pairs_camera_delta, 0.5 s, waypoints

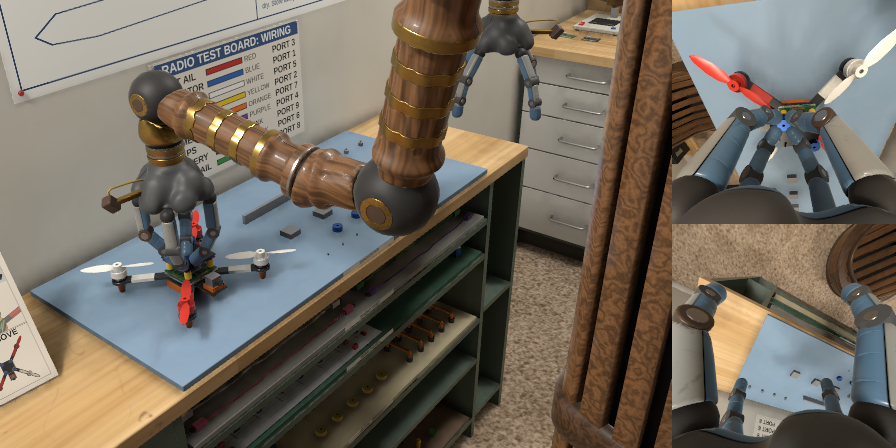R 343 -268 1546, 3 87 49, -83 30 -47, 195, tips 0 -110 179, 109 0 179, 0 109 179, -109 0 179. L -259 54 1231, 4 87 49, -100 4 1, 14, tips 0 16 179, 17 0 179, 0 -18 179, -17 1 179. Base. Camera 1598, -3 -87 -49

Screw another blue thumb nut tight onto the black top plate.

R: position x=+0 y=+0 z=+0 | L: position x=-1 y=+0 z=+0 rotation rx=+0.5 ry=+16.3 rz=+9.7 grip=+4 thumb thumb_x=+0 thumb_y=+3 thumb_z=+0 index index_x=+3 index_y=+0 index_z=+0 middle middle_x=+0 middle_y=-3 middle_z=+0 ring ring_x=-3 ring_y=+0 ring_z=+1 | base forward=+0 left=+0 turn_left=+0.0
